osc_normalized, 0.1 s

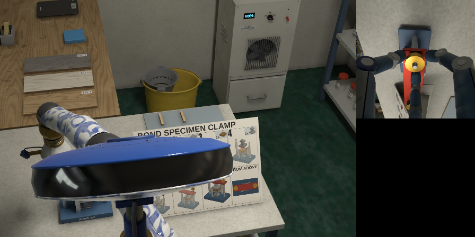R 586 86 174, 2 1 -100, 68 -73 0, 35, tips 0 -25 146, 22 12 146, -22 13 146. Base. Camera -555 395 1362, 64 -42 -64, -53 -85 2

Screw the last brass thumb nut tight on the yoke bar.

[-0.001, 0.002, 0.000, -0.006, -0.007, 0.353, 0.51, 0.000, 0.000, 0.000, 0.000, 0.000, 0.000, 0.000, 0.000, 0.000, 0.000, 0.000, 0.000]
